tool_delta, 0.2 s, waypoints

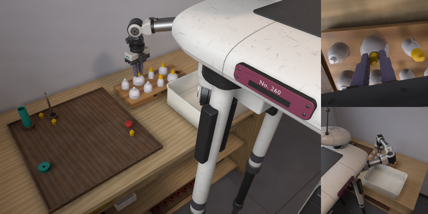R -99 679 1058, 0 100 1, 71 0 71, 18. Base. Camera 1528, 1 64 77, 100 -1 0

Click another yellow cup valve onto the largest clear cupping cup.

R500500512500500500491 B500500500
